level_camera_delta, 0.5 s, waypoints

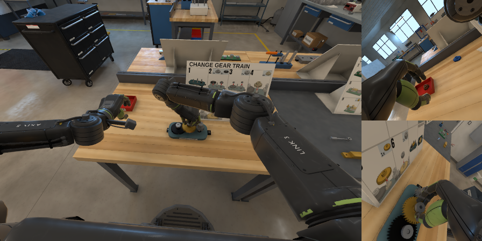R 42 496 402, -1 100 1, 100 1 -9, 20, tips 13 29 124, 24 64 126, 5 64 125, -10 42 56, -22 42 51. L -229 401 393, 0 86 50, 1 50 -86, 34, tips 15 -22 124, 23 -72 126, 6 -72 126, -10 -41 66, -21 -39 59. Base. Head 4 50. Camera 574, 0 77 64, 100 0 0

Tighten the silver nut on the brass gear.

R500501499500405499514t501492500i500507500m501507500r500498506l500498504 L501500500500500500499t500501500m500499500r500500500l501500499 B500500500
